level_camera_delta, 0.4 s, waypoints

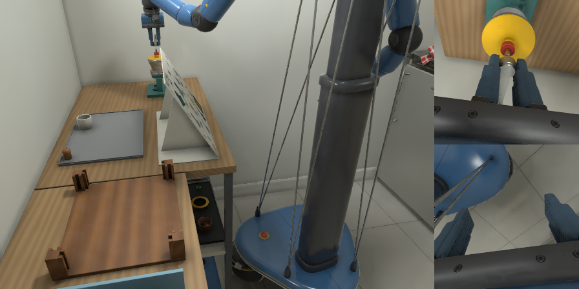R 518 697 1347, -4 100 9, 33 -8 94, 94. L -282 335 1539, -2 99 17, -99 0 -15, 21. Base. Camera 1420, -1 49 87, 100 2 0

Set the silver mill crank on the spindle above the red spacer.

R500500500500499500500 L500516499499499500480 B500500500
